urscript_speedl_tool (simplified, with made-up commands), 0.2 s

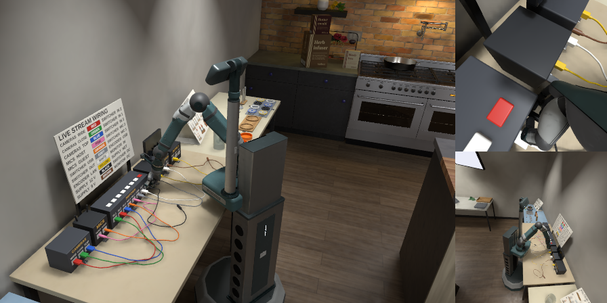R -403 1156 1675, -46 72 -51, 25 66 71, 8, tips 14 31 105, 18 63 108, 6 44 64. Base. Camera 2043, 2 48 88, 100 -3 0

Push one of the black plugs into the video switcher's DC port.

speedl(in_tool([-0.013, -0.030, -0.039, 0.00, 0.00, 0.00]), a=5)
rq_move(225)
set_thumb([0.004, -0.002, 0.005])
set_index([0.000, 0.000, 0.000])
set_middle([0.000, -0.005, 0.020])
set_base([0.000, 0.000, 0.00])
